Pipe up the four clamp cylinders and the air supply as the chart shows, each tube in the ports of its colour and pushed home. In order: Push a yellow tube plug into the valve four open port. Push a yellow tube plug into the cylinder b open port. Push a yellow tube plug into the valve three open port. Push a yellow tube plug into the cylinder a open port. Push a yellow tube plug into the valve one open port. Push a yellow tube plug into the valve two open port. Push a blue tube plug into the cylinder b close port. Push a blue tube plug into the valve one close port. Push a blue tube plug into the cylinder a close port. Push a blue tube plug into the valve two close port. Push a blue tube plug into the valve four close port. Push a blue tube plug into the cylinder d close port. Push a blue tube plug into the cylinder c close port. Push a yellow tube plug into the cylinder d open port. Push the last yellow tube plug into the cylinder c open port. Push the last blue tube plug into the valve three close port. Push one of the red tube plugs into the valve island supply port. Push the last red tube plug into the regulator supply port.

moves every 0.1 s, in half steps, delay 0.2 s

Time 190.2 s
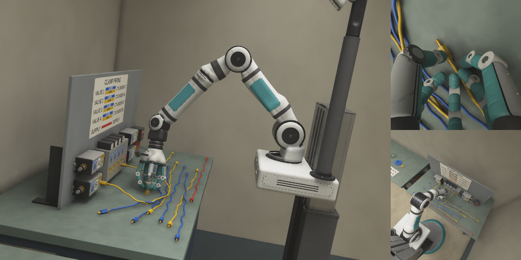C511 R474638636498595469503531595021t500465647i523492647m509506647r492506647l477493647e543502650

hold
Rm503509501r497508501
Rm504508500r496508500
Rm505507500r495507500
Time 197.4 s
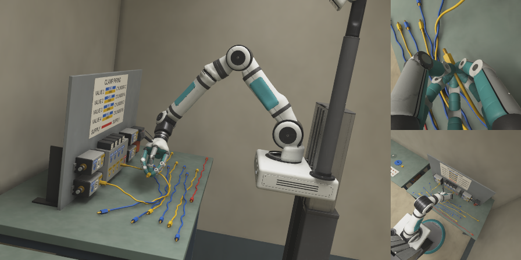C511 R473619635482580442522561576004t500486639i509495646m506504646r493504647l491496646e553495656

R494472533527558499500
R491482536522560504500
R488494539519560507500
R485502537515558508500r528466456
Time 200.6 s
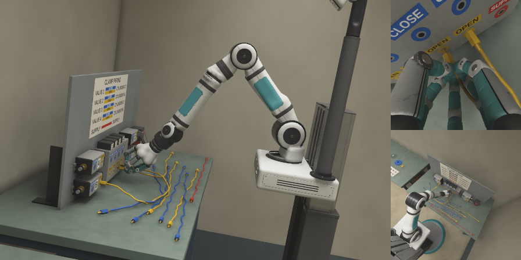C511 R449630657437575518576565498003t500486639i510494647m507503648r494504648l491495647e546499645

R485496504
R481496505
R477496506
R479496506t500512492i460516457m469464454r531462453
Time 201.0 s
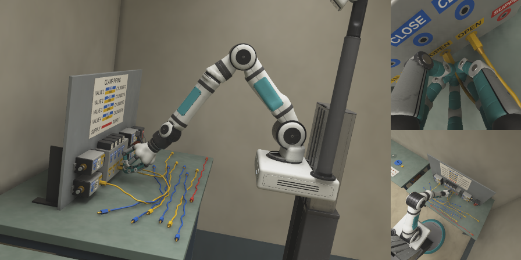C511 R447630657437576518577564498001t500489637i509494647m507503648r494504648l492495647e545500645

R481494505
Rt500511493m468462453r531460453
Rl540516457
Ri459515457r532459452
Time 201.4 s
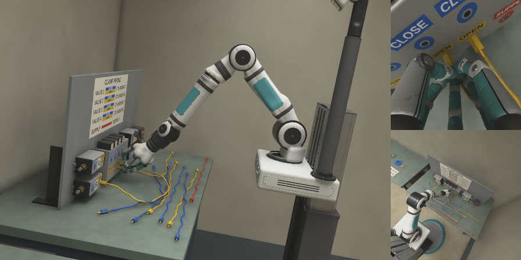C511 R447631657438576518577564498000t500491636i509495646m507503649r495504649l492495647e545500645

Rt500511493i459515458m467461452
Rt500506497i468513470m474470466r525468466l531513469
R485496506t500494505i491505490m490493488r509490487l508505490
R487496506t500485509i512498499m507516498r493513496l486497499
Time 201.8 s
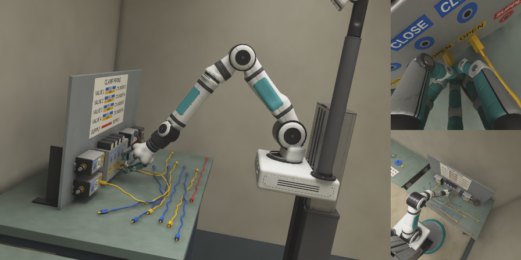C511 R447630657438576518577564497000t500491637i509495647m508503650r495504650l492496647e545500645

R489496505t500482510i516497500m509518497r489518497l483496500
R495498504t500480511i515496502m509518497r489518497l485495502
Rt500476512i509497502m506510499r492511499
Rt500473512i503499501m502503500r498503500
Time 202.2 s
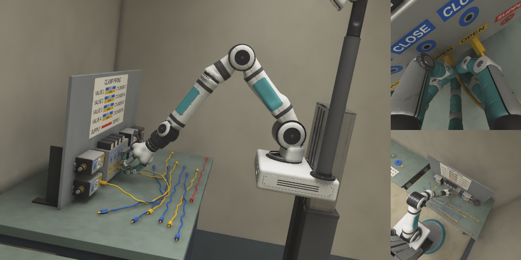C511 R446630658437576518577564498023t500489638i522493646m514519646r486519646l478493646e545500645

R491498505t500470512m500499501r500499501
Rt500468512r501498501
R493494504t500466512
R497492505t500464512
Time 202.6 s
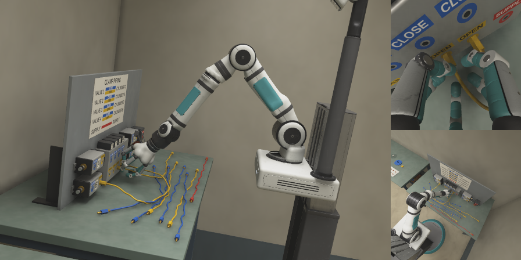C511 R447630657437576518577564498030t500486640i525492647m516522646r484522646l475492646e545500645

R505490503t500463511
R523492500t500496501
R529480498t500502499
R538472496t500509498
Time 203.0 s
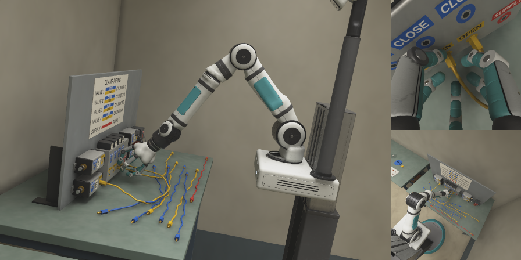C511 R449629657437575518576565498047t500458651i525492647m516521646r485521646l475492646e547498645

R542458493t500512497
R543446490t500510497
R545434484499494502500
R549424474499488502500
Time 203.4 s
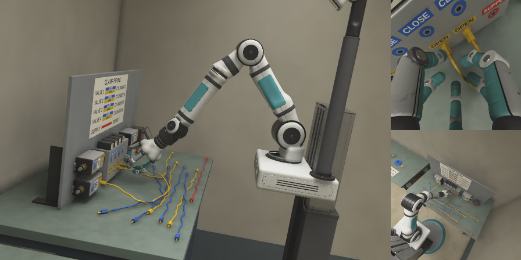C511 R457620656436575518576565498039t500471648i525492647m516521646r485521646l475492646e557491644

R548424456498478501500
R545434436495468497500t500501500
R539450423496460493500
R534462412499454488500
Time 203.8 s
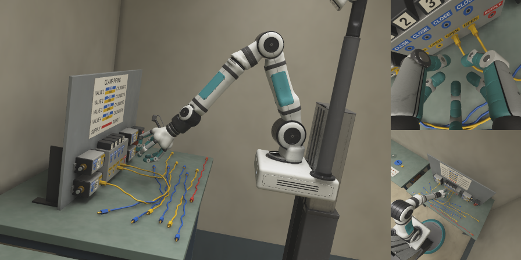C511 R465607648434574510575566506037t500473647i525492647m516521646r485521646l475492646e576482644

R530476405502450483500
R526484399505448480500
R524494398509446479500
R520502399512444476500
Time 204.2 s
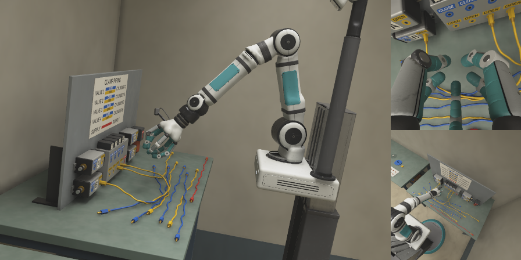C511 R473600625444582486574557536037t500474647i525492647m516521646r485521646l475492646e583480642

R518514400515446473500
R516526400520446474500
R514540405522448473500
R512552414524452473500
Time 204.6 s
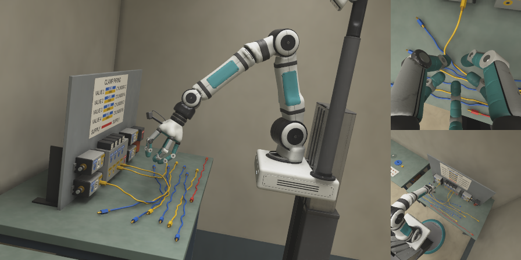C511 R478603603467592479561537570037t500474647i525492647m516521646r485521646l475492646e576482637

R509568427526460474500
R509580442525466477500
R506574463516478481500
R504558484509490489500
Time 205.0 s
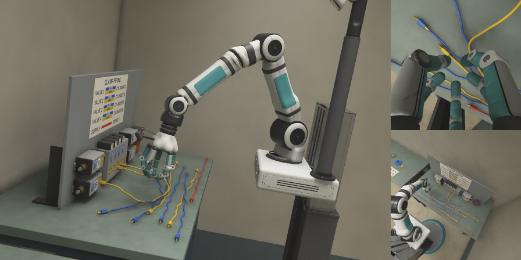C511 R480618586491599492541511591037t500474647i525492647m516521646r485521646l475492646e559492625

R503532497503498495500
hold
hold
R502498501t500491500i498501500m499499500r501499500l502501500
